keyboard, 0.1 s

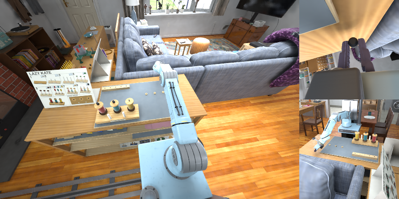R 180 676 822, 53 81 24, -23 -14 96, 17. Base. Head -10 52. Camera 716, 0 79 62, 100 0 0

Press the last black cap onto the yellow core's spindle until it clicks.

> a9 r8 s12 i1 e1 j1 x8
